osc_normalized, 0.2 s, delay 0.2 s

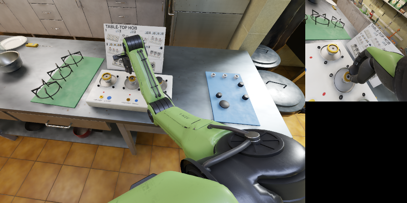R 687 -161 187, 0 0 -100, 100 -2 0, 35, tips 15 21 125, 24 71 125, 6 71 126, -10 42 56. Base. Head -26 54. Camera 114 -32 672, 52 -25 -81, -44 -90 0

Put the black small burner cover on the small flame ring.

[0.000, -0.013, -0.096, 0.000, 0.000, 0.000, 0.58, 0.000, 0.000, 0.000, 0.000, 0.000, 0.000, 0.000, 0.000, 0.000, 0.000, 0.000, 0.000, 0.000, 0.000, 0.000, 0.000, 0.000]
